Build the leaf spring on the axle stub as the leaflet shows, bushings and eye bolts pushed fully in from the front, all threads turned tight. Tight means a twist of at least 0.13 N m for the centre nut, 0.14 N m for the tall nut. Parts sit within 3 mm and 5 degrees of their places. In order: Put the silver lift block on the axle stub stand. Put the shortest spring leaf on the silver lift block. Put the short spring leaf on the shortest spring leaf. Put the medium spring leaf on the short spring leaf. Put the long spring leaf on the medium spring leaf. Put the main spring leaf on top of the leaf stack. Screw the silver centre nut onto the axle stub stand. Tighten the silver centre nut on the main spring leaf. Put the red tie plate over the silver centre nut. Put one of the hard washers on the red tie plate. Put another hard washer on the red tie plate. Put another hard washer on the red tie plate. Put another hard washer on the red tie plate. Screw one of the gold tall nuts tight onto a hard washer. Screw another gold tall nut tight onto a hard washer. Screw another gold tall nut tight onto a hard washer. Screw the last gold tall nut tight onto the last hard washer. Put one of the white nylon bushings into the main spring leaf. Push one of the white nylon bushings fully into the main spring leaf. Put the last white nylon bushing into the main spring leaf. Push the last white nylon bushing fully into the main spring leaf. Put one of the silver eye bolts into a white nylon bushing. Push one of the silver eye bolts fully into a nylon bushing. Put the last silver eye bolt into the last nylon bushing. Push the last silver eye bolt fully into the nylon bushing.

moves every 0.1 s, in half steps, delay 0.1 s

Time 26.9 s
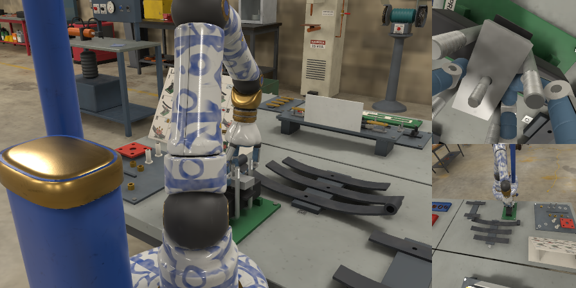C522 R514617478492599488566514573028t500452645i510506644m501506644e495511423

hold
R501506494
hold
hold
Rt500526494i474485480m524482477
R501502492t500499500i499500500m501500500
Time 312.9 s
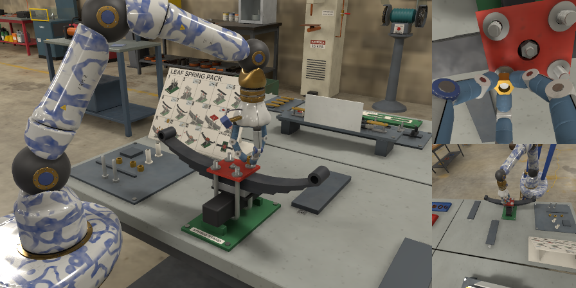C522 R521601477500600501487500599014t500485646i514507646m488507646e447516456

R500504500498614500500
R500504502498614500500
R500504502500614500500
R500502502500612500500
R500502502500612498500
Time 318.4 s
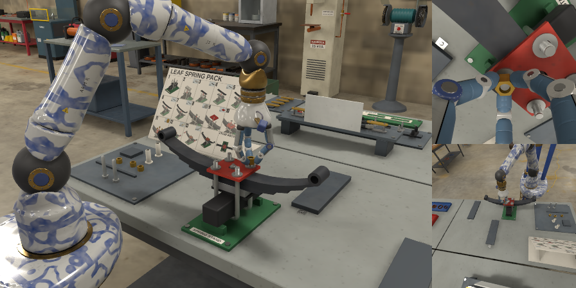C522 R521602477500600500409500540014t500486647i514508646m487508646e449516451

R498498500500606498500
R498498502498610498500t500512494
R498498502498610500500e494502523
R500498502500610500500
R500498502500610500500
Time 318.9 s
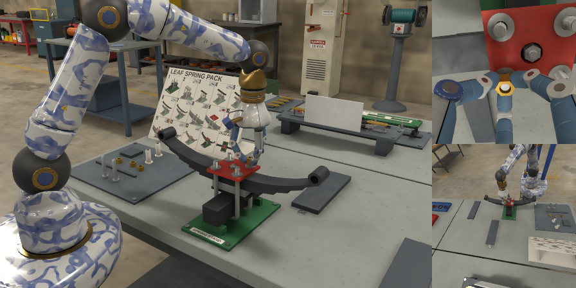C522 R521602477500600500481500598014t500486647i514508646m487508646e447516455

R500498502500612500500m512491493
R500498502500612498500
R500498502500610498500
R500498502500610498500
R502498504500610500500
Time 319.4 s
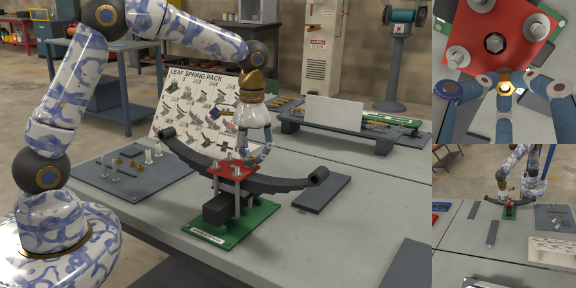C522 R521602477500600500572500569014t500486647i514508646m487508646e446516459

R502498502500610498500
R502498502500612498500
R502496502500612498500
R502496502500610498500
R502496502500610498500
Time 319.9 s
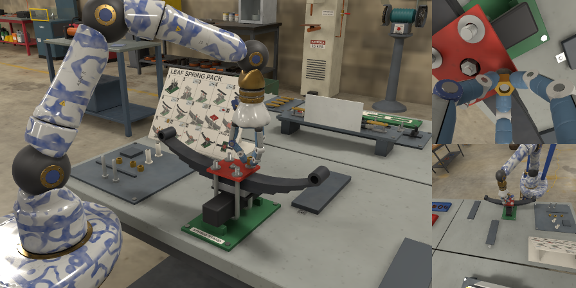C522 R521602477500600500597500475014t500486647i513508646m486507647e444517464

R502496502500610498500
R502496500500610498500e495512530
R502496500500610498500
R502496502498612498500
R502496500500612498500i489492494m513491492
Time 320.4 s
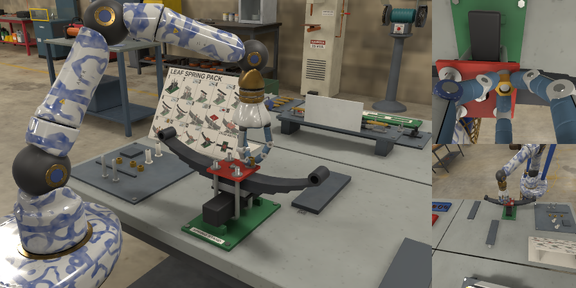C522 R521602477500600500531500405014t500486647i513508646m486508647e443519470

R500496500500610498500
R500496500500610498500
R500496500500610500500
R500496500500604500500t500509496i491494495m510493494
R500494500500566500500t500503498i497498498m503497498
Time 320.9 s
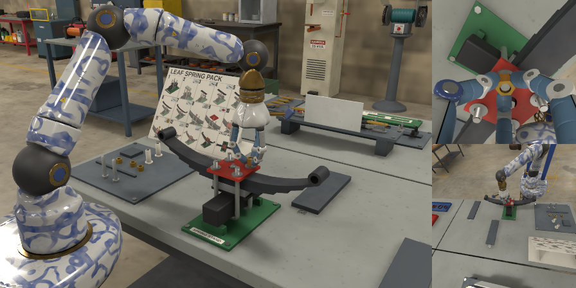C522 R521603477500600500437500423014t500486647i514508646m487508647e442523477

R500494500500526498500t500499500i500501500m499500500
Rt500499500i501501500
Rt500498500m498501500
Rt500498500i501501500m498501500
R498500500t500493500i504503500m495503500
Rt500493500i506503500m495503500
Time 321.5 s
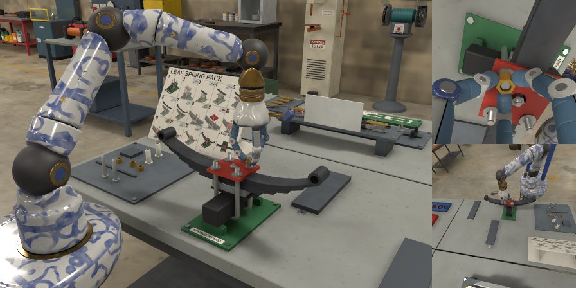C522 R521602477500600500422500437019t500484647i516510647m484509647e442524479

Ri504502500
Rm498501500
R500500500500492502500
R500500500498456502500
R500500500498416500500
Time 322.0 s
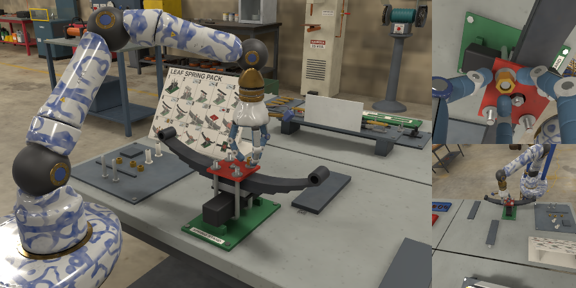C522 R521602477500600500424500435031t500477647i521512647m480512647e442524479

R500500500500394500500
R500500498502390502500
R502500498500388502500
R502498500500388502500
R500500500500390502500
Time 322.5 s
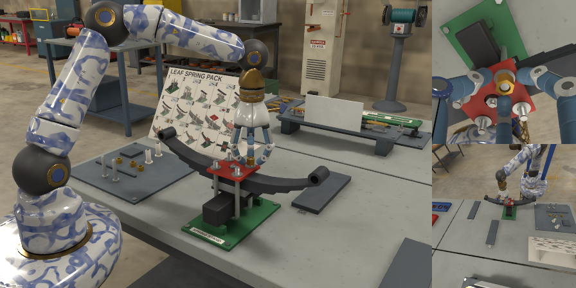C522 R521602477500600500503500400031t500477647i521512647m480512647e443520472

R500500500500390502500
R498500500502390502500
R500498500502390502500e502492482
R500500498500390500500
R500500500500390500500
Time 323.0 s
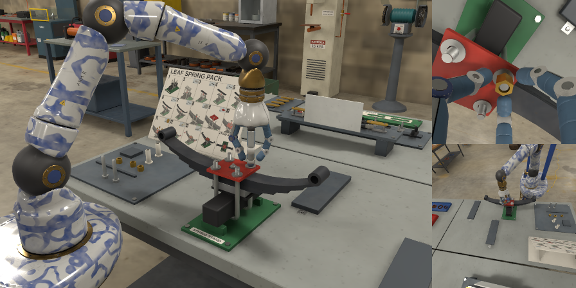C522 R521602477500600500586500449031t500477647i521512647m480512647e444518466

R500500500500390502500
R500500500500390502500
R500502500500388502500
R500500500502388502500
R500500500502390502500
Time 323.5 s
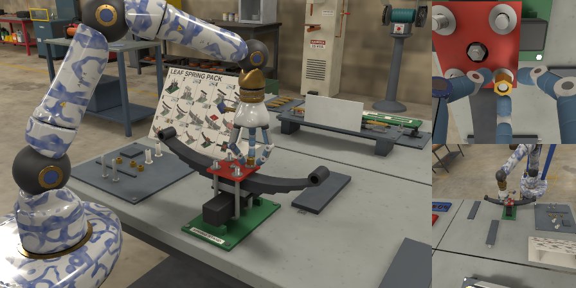C522 R521602477500600500589500545031t500477647i521512647m480512647e445516461

R500500500500390500500
R500500500500390500500
R500500500500390502500
R500500500500390502500
R500500500502390500500
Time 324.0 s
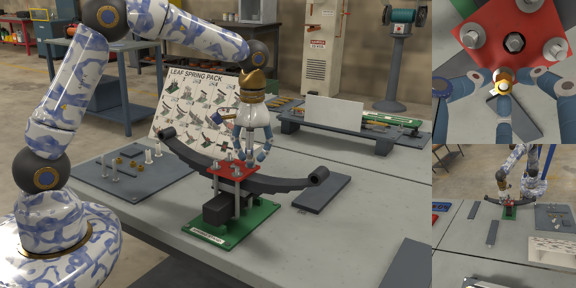C522 R521602477500600500510500600031t500477647i521512647m480512647e447516456

R500500498502390500500
R500500498500388500500t500504500i497498500m503498500
R500500500500388500500t500506500i495497500m505497500e503500492
R498498500500396500500t500506500
R498498500500434500500t500506500i495497500m505497500
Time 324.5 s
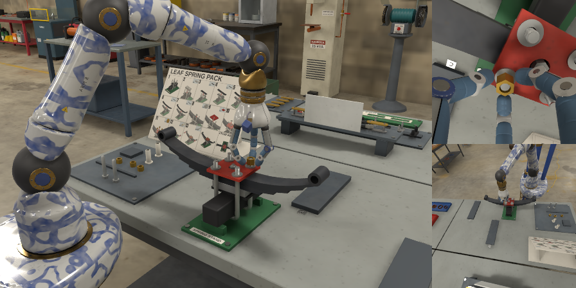C522 R521602477500600500421500561026t500480647i519511647m482511647e448516452

Rt500506500i495497500m505497500
Rt500501500i495497500m505497500
Rt500502499i499499499m502499499
R500500500500508500500t500507497i494496496m507496496
R500502500500544500500t500511495i489494493m511493493
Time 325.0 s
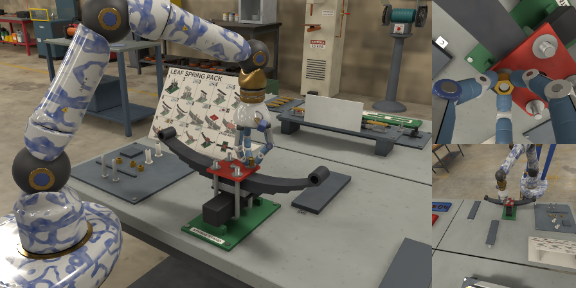C522 R521602477500600500407500536016t500484648i514508648m486508648e448515451

R500500500500584500500t500513493i485492491m515491491
R500500500500606500500i486492492m514491492
R500500502500612500500t500512494
R500498502500612500500m513491492
R500498502500610500500
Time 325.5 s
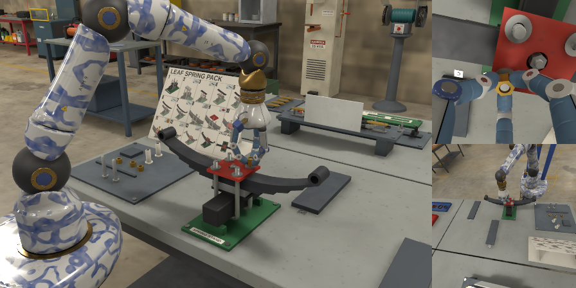C522 R521602477500600500452500588014t500486646i514507646m487508647e448516454

R500498502498610500500
R500498502498610500500
R500498502500610498500
R500498502500612498500i486494492
R500498502500612498500
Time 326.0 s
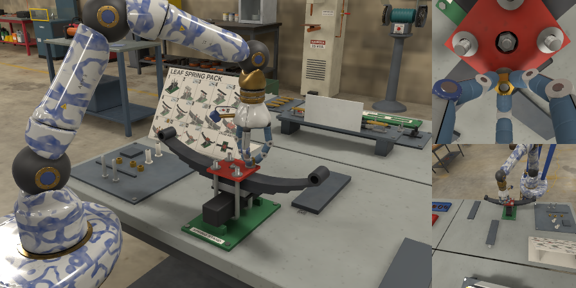C522 R521602477500600500548500587014t500485647i514507646m487508647e446516458

R502498502500610500500
R502498500500610500500
R502498502500612498500
R500498502498612498500
R500498502500610498500
